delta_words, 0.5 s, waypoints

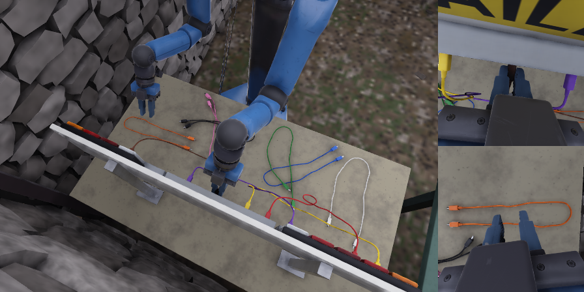R -329 899 509, -15 85 -50, -97 -3 24, 26. L -42 772 171, -19 90 -39, -90 0 44, 11. Base. Camera 1042, -5 93 37, 100 5 0

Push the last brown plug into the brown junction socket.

R right 69 down 21 near 40 tipaway 1 ccw 41 L left 2 near 3 tipaway 0 open 15 B499500500
